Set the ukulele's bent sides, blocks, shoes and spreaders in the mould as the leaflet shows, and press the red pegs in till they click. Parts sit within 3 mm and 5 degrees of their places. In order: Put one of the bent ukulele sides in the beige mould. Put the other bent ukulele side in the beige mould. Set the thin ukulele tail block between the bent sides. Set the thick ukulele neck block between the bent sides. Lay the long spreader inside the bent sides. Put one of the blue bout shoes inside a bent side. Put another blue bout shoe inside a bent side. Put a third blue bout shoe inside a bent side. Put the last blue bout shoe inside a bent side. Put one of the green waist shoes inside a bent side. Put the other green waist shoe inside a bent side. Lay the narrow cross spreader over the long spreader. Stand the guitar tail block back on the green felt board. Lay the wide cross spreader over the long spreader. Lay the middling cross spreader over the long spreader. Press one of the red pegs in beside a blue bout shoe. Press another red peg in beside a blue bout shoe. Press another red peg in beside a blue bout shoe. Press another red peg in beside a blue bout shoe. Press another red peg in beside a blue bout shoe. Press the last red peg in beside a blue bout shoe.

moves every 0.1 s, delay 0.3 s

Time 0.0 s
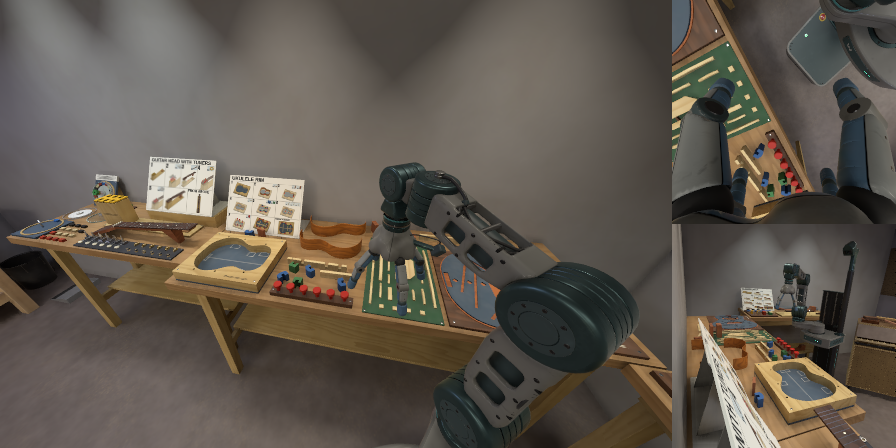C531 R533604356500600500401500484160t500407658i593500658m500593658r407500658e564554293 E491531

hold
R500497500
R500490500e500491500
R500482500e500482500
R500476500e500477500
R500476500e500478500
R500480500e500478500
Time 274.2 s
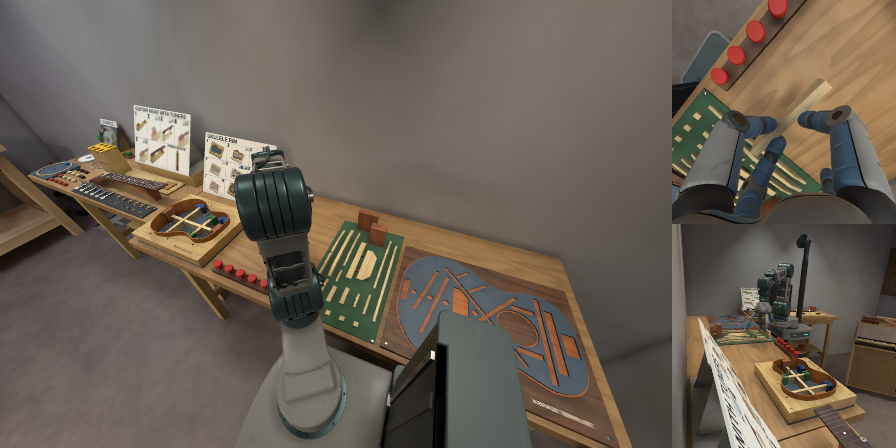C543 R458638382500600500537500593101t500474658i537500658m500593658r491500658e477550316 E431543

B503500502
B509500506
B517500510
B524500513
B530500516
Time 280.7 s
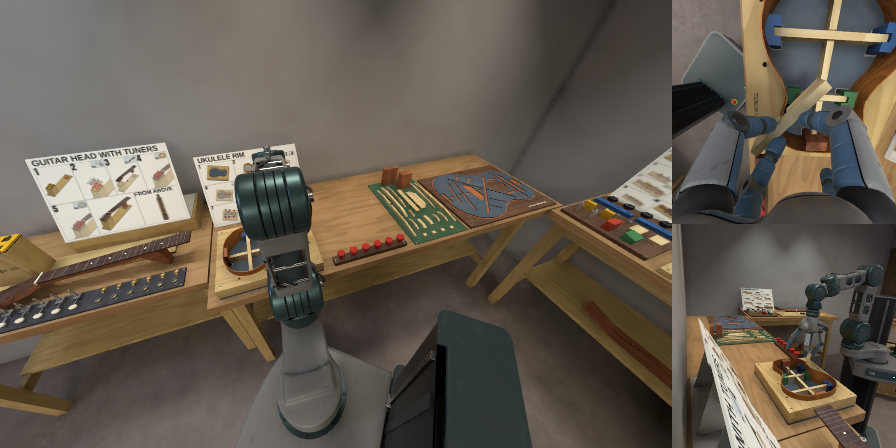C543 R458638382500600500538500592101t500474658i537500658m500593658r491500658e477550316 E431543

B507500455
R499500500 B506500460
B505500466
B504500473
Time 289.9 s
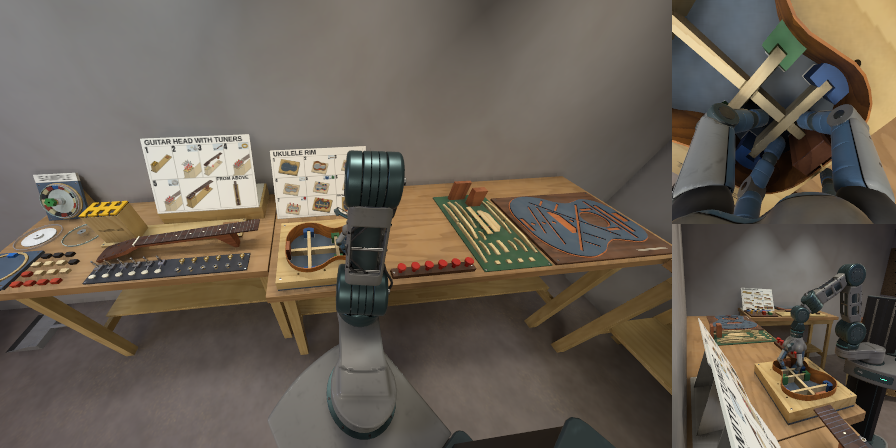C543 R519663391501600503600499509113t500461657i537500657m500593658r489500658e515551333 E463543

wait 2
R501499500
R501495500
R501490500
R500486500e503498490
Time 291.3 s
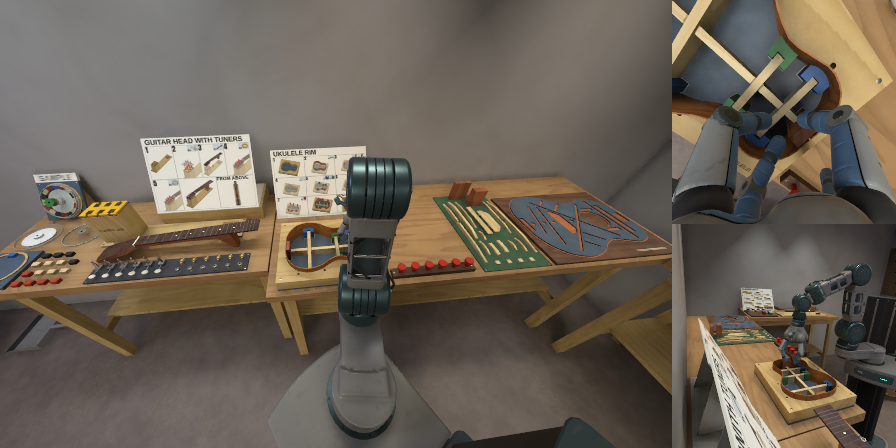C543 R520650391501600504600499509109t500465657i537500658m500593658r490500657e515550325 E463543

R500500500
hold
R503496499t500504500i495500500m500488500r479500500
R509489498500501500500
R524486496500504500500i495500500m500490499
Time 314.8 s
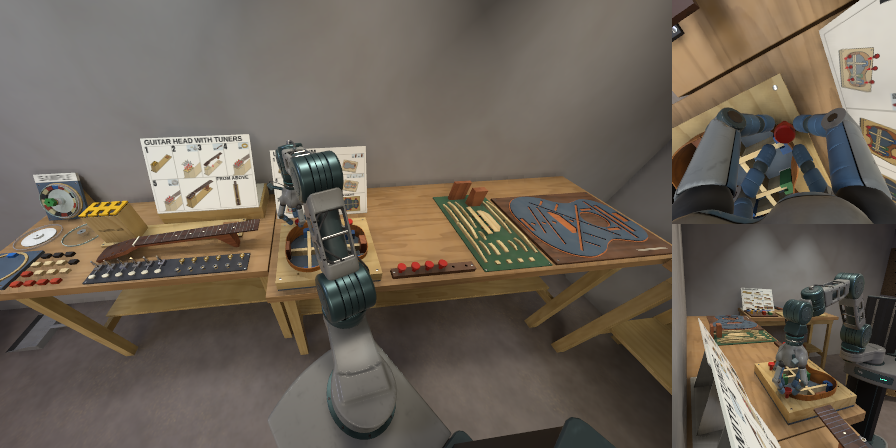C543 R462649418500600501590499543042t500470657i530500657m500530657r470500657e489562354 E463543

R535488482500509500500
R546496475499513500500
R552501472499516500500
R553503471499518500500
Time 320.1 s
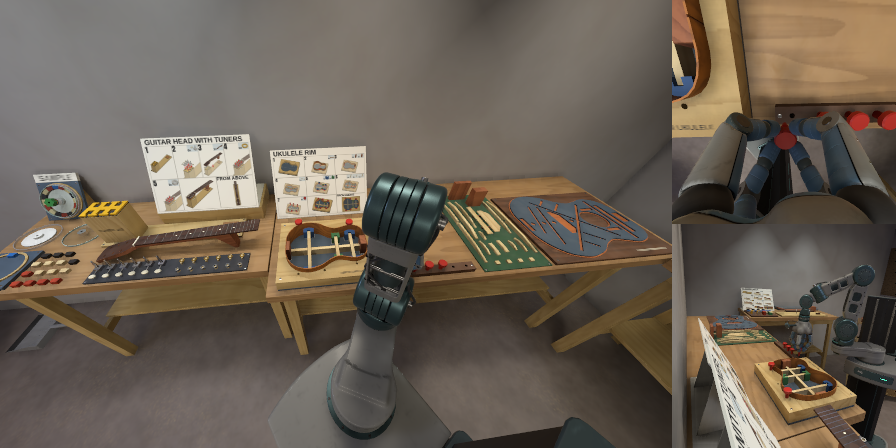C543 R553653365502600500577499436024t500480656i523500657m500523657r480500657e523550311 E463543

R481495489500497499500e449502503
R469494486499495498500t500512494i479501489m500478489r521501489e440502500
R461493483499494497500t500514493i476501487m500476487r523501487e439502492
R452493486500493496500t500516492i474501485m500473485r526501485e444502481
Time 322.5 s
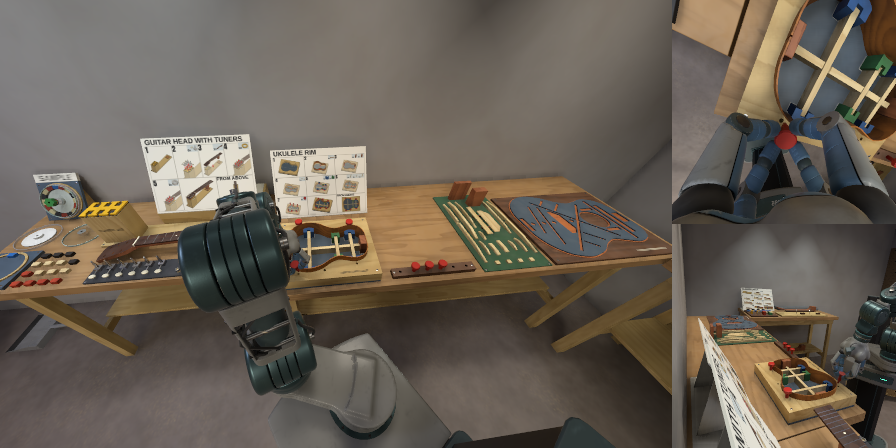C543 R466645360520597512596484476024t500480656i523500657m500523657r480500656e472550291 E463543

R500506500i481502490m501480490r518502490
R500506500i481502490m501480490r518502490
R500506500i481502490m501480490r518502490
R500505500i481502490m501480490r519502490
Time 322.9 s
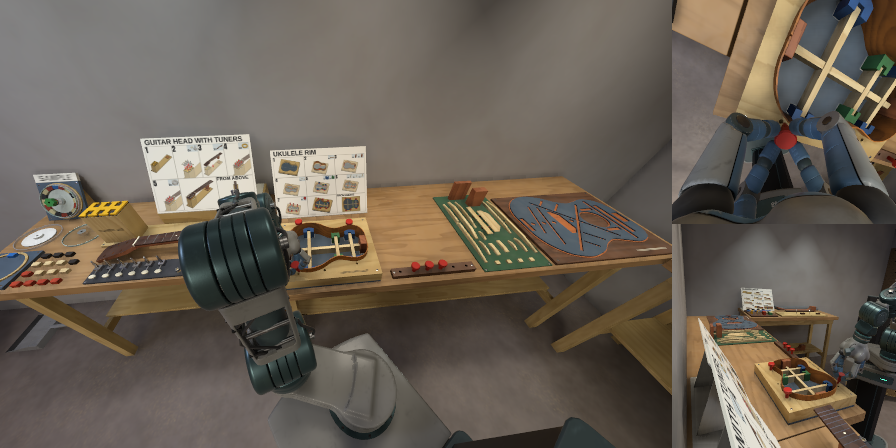C543 R466647360520597512596484476024t500480656i523500657m500523657r480500656e472550291 E463543

R499504500i481502490m501480490r519502490
R498502499500500501500i481502490m501480490r519502490
R497502498499500503500t500512494i479502489m501478488r521502488
R500502500496500507500t500514493i476502487m501475486r524502486
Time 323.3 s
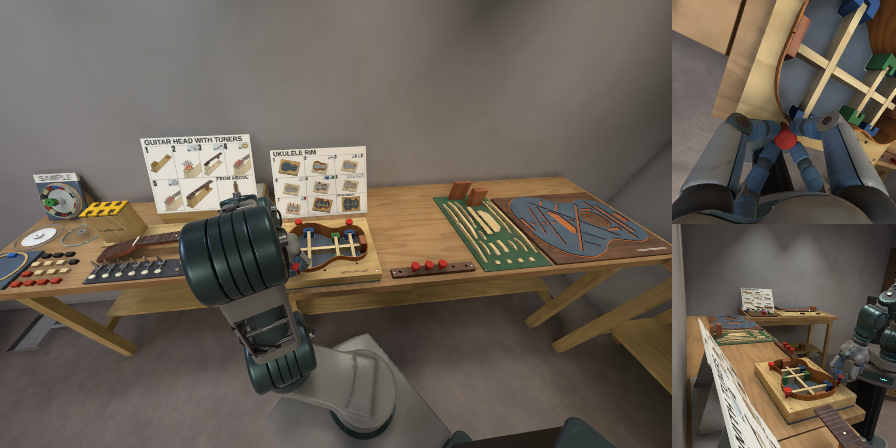C543 R466649360520597512596484476024t500480656i523500657m500523657r480500656e471550293 E463543

R504501503494500510500t500515492i475502486m501474485r525502485
R506501504493499511500t500511495i481502491m502480490r519502490
R506501504494499510500i481502490m502480490r519502490
R505502503495500508500t500513494i478502489m502477488r522502488
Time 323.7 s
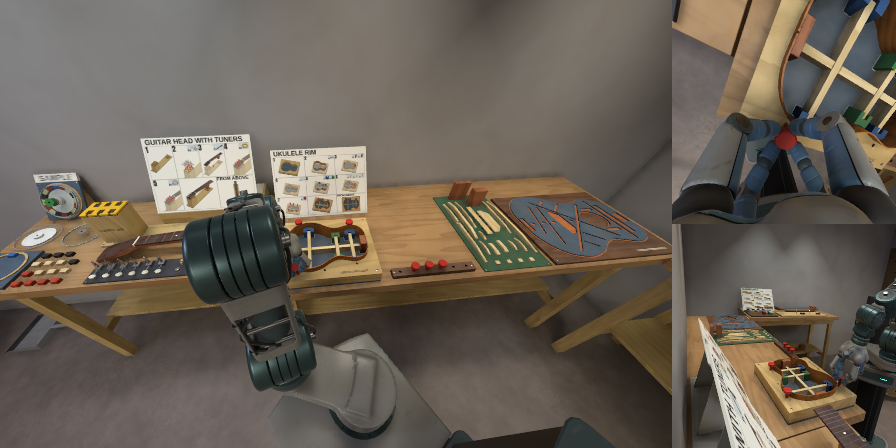C543 R466649360514599509596489476024t500480656i523500657m500523657r480500656e472550293 E463543

R504504502t500515493i475502487m502474486r525502486
R502506501499500502500t500516491i472502484m502472483r527502483
R501508500i472502484m502472483r527502483
R501508501i472502484m502472483r527502483
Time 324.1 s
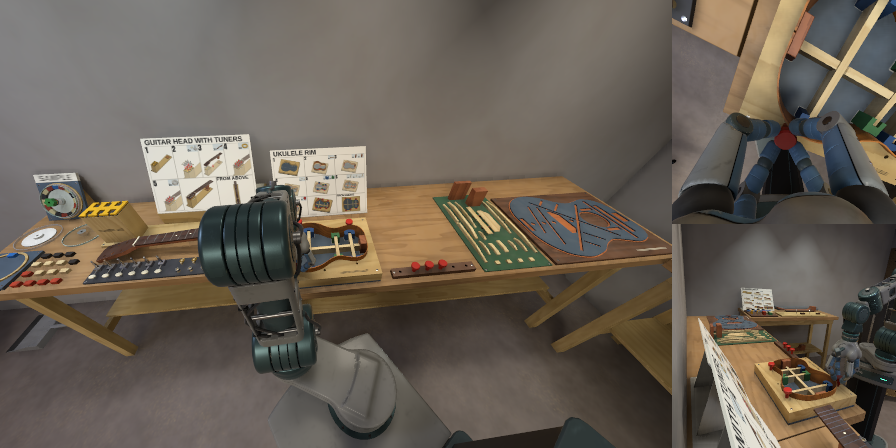C543 R467650361501600501597499477024t500480656i523500657m500523657r480500656e475550297 E463543

R501508500t500517491i470502482m502470482r529502482
R500509500t500519490i467502480m502467479r531502480
R500510500t500520489i466502478m502466478r532502479
R500509500i466502478m502466478r532502479
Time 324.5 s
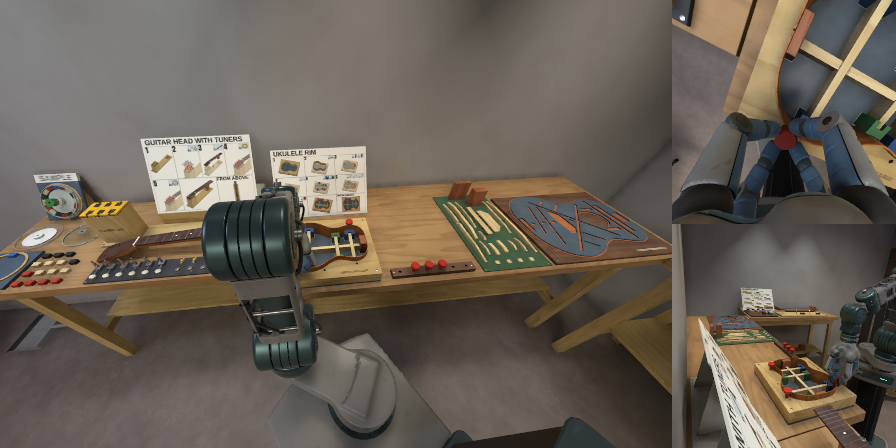C543 R468652361500600501597500477023t500481656i523500657m500523657r481500656e475550299 E463543

Rt500521488m500466479
hold
hold
R501504499t500514492i476500487m500476487r523500487
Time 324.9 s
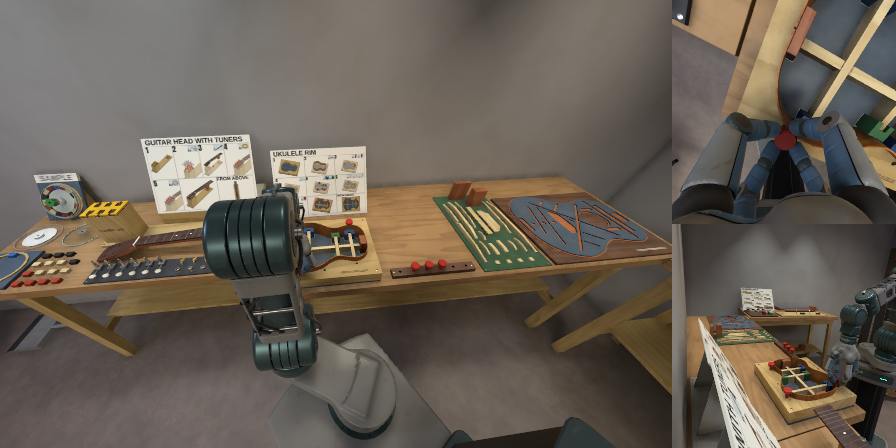C543 R467653361500600501597500477023t500481655i522500656m500523656r481500656e475550300 E463543

R501500499500500500500t500503499i494500498m500494498r506500498
R501500499t500499500i501500500m500502500r498500500
R501499499t500497500i503500500m500503500r497500500
R501498499t500494500i505500500m500506500r493500500
R501496499t500492501i506500500m500506500r492500501
R500491500t500493501m500504500
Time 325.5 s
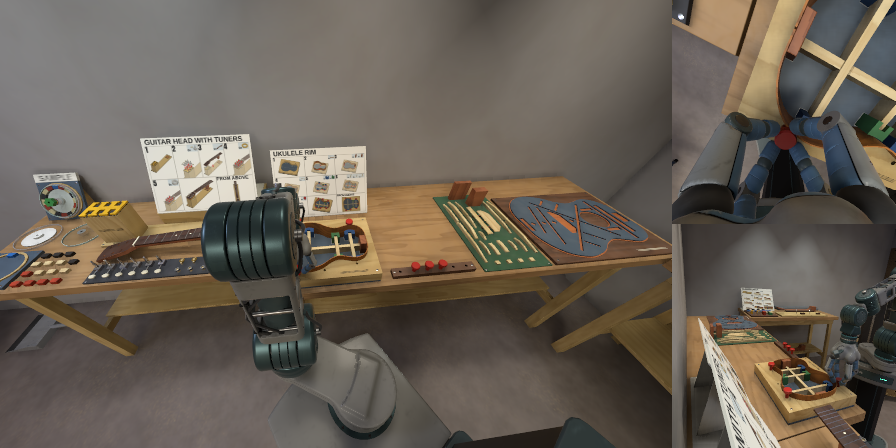C543 R468652361500600501597500477026t500479656i524500657m500524657r479500656e475550298 E463543

R500488500t500496501i502500500
R500486501
R502484500r499500500
R511482501500501500500r499500500
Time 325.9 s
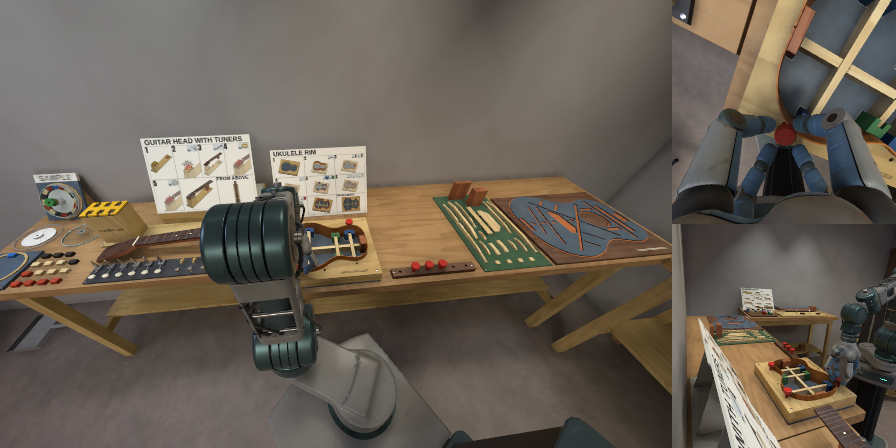C543 R468650360500600501597500477040t500471657i530500657m500530657r472500657e475550297 E463543

R524482502500502500500
R542489503500504500500
R556497505499507500500
R563503505499508500500
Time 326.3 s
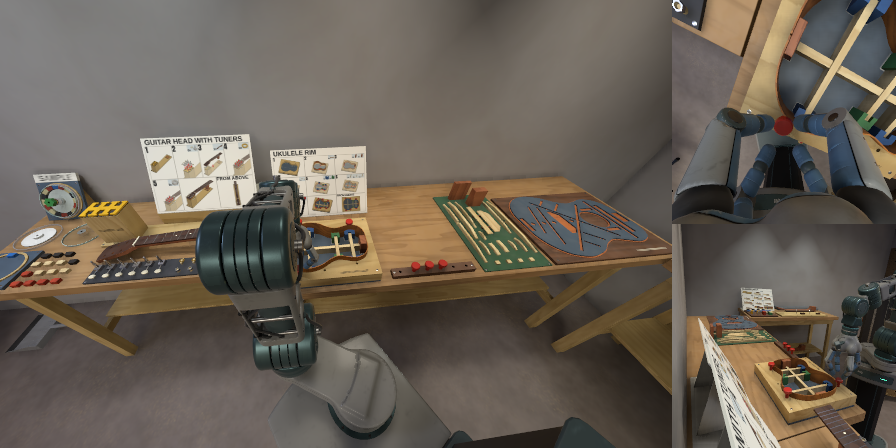C543 R470644360500600501597500477042t500470657i531500657m500530657r470500657e476550293 E463543

R564504505500509499500
R563504504500509499500
R563504504499510499500
R563504505499510499500
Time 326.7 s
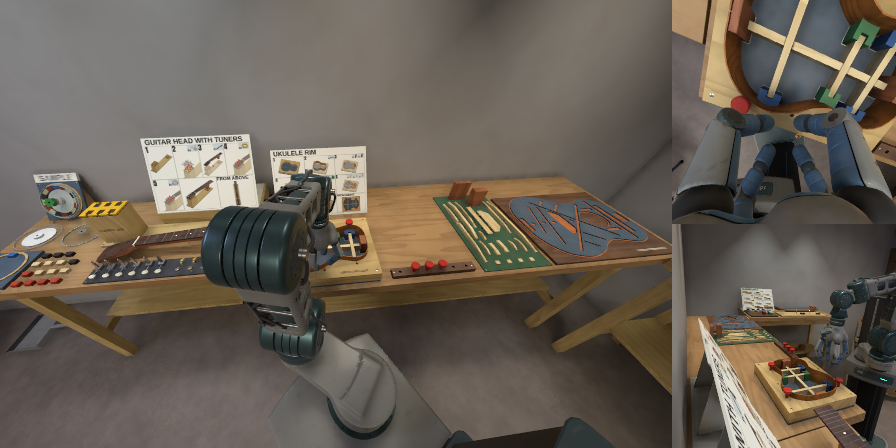C543 R491641362499600501595501469042t500470657i531500657m500530657r470500657e478550295 E463543

R563503504500510499500
R563503504500510499500
R564503505500511500500
R563504505500510500500
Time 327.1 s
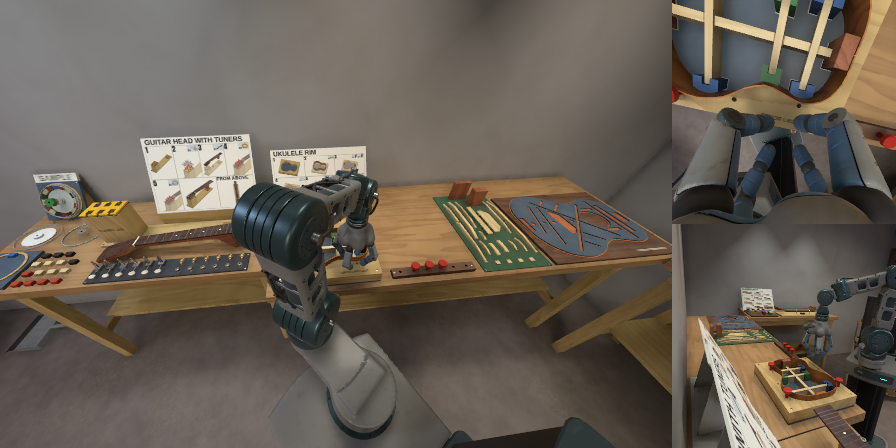C543 R517643364500600500590500456042t500470657i531500657m500530657r470500657e483550306 E463543

R563504504500509499500
R560504504500508499500
R555505504500507499500
R542508503500504499500
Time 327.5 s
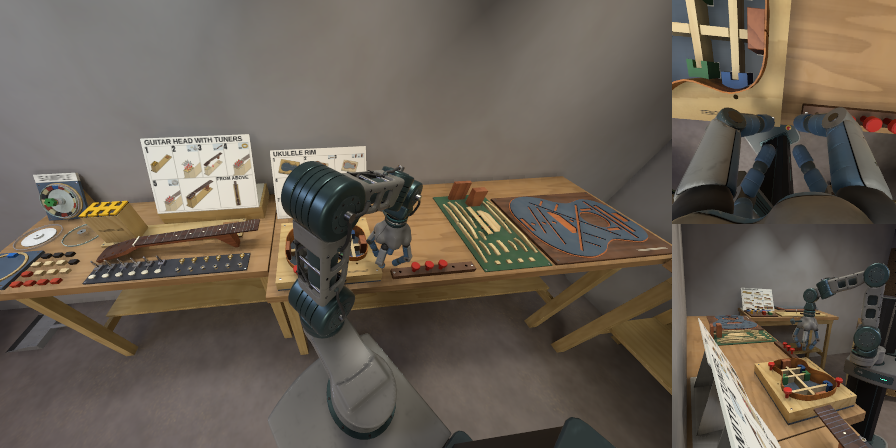C543 R544644365499600500582501443042t500470657i531500657m500530657r470500657e497550319 E463543

R528509502500503499500
R513506501
hold
hold
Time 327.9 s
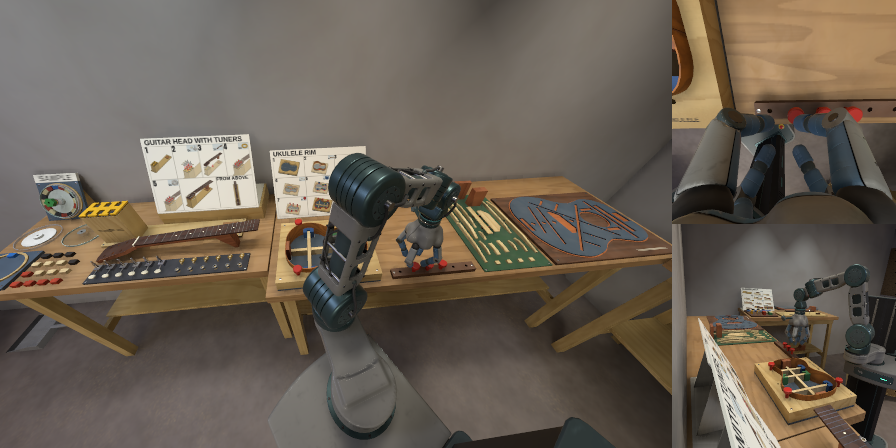C543 R566647367500600500576500435042t500470657i531500657m500530657r470500657e513552328 E463543

R499500500
hold
hold
R499507504
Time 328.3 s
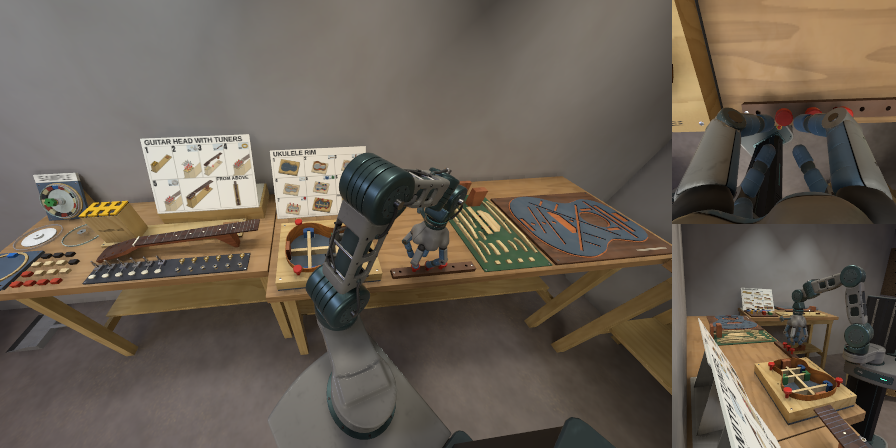C543 R570648367500600500575500434042t500470657i531500657m500530657r470500657e516553329 E463543

R499514507
R499520507
R499522504501500500500
R499520502
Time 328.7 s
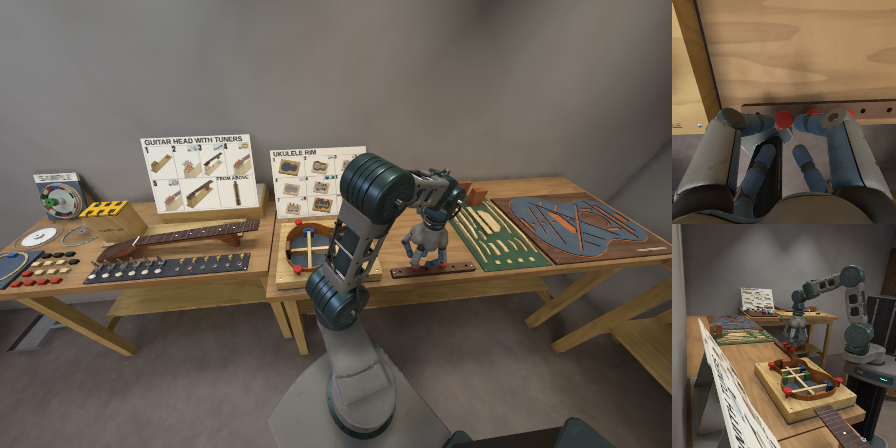C543 R570650368500600500576500435042t500470657i531500657m500530657r470500657e517553330 E463543

R500515500
hold
R500502499
hold
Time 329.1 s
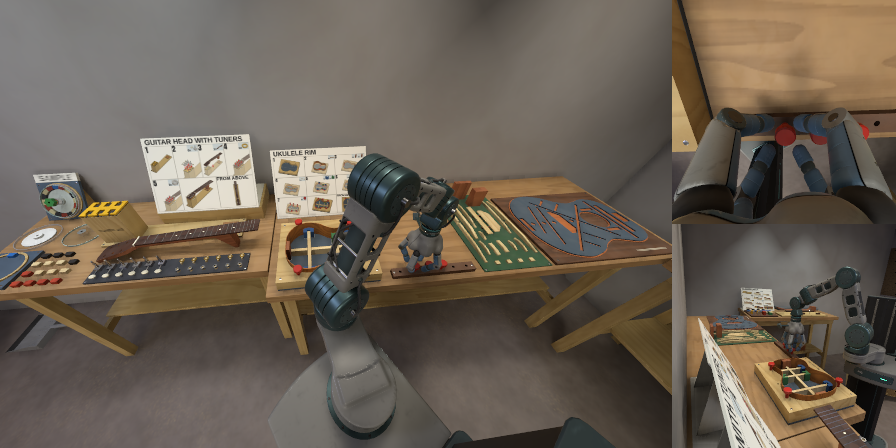C543 R569659370500600500576500435042t500470657i531500657m500530657r470500657e520555333 E463543

hold
hold
Rt500510500i490500500m500490500r510500500
Rt500507497i490500496m500490496r511500496
Rt500503500i497500500m500498500r503500500
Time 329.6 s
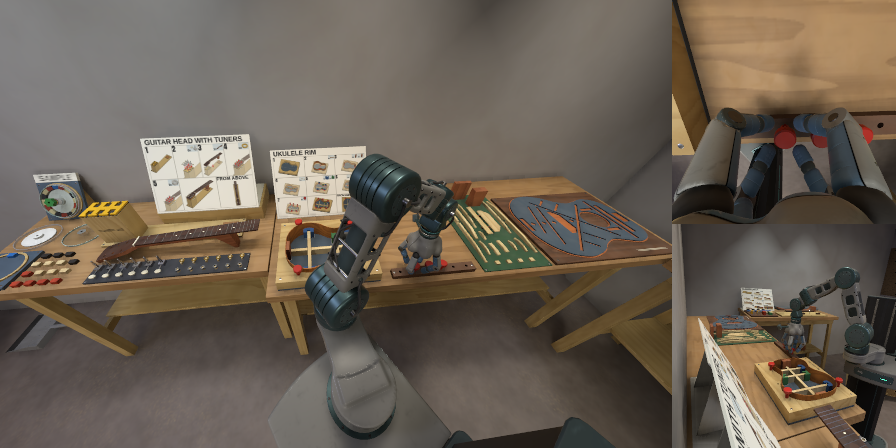C543 R569660370500600500576500435042t500470657i531500657m500530657r470500657e521555333 E463543

Rt500501501i500500501m500500501r500500501
Rt500510496i484500493m500485494r515500493
Rt500521489i468500481m500468482r532500481
Rt500527483i459500471m500459471r541500470
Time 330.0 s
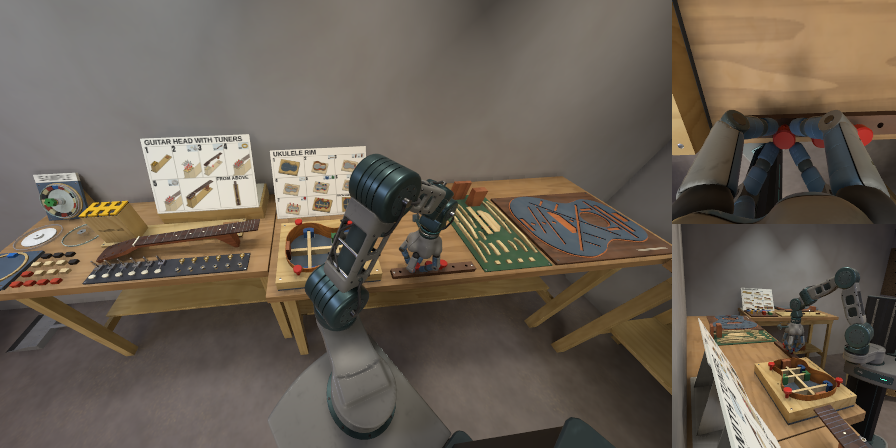C543 R569660370500600500576500435030t500476656i524500656m500524656r476500656e521555333 E463543

Rr540500471
hold
hold
R497488500500499500500
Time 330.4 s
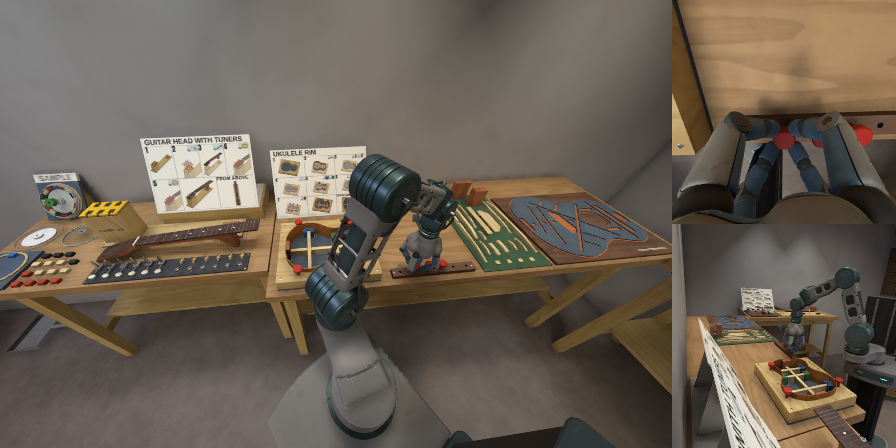C543 R569660370500600500576500435023t500480655i521500656m500521656r479500656e521555333 E463543

R490477501499496500500
R471473501498488498500
R453476501497479496500
R440480502496472494500
R436482502496467492500
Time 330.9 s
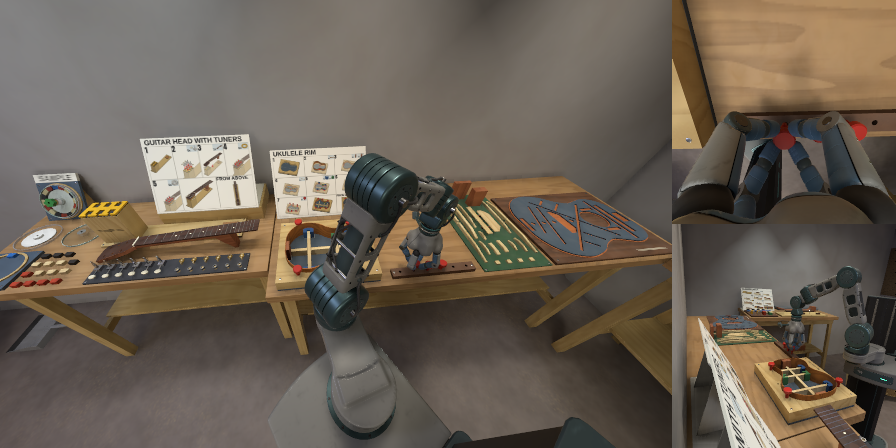C543 R568655370500600500577500436023t500480655i521500656m500521656r479500656e517554332 E463543

R434484501497465491500
R434485500498466491500
R438488501499471493500
R446493501499477494500
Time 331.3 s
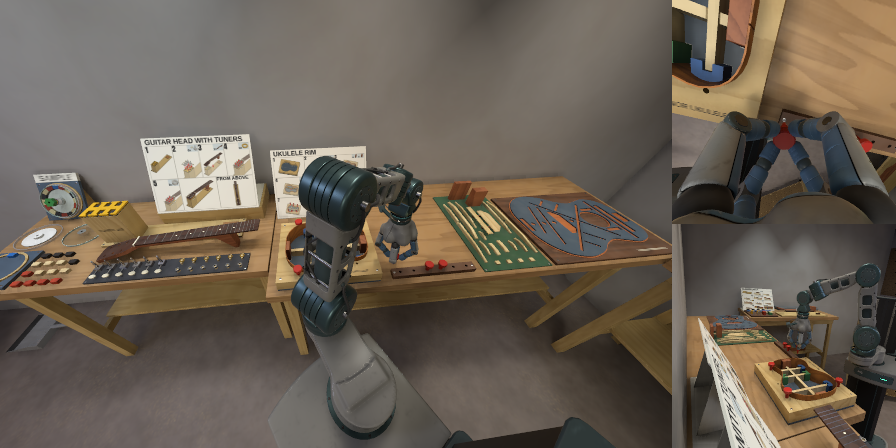C543 R546646370510600498595490469023t500480655i521500656m500521656r479500656e498551322 E463543

R464505501500485497500
R482513501500493499500
R495511501
R499505500
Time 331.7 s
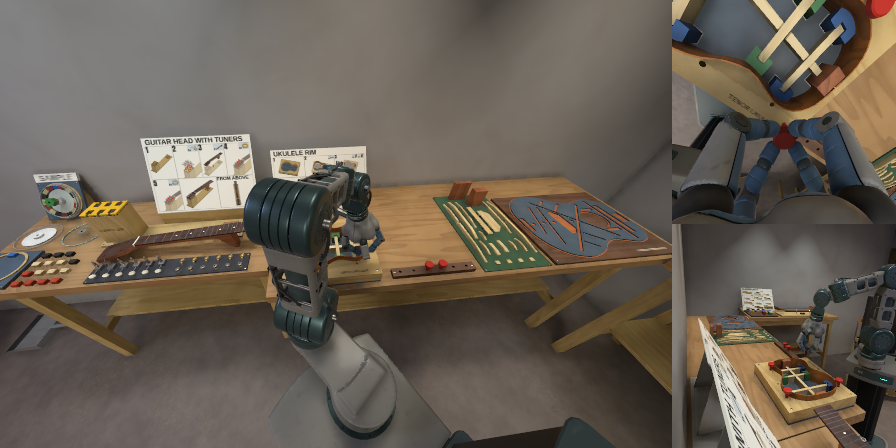C543 R521641371521598503597479511023t500480655i521500656m500521656r479500656e484550307 E463543

R500501499
hold
hold
Rt500524485m500460470
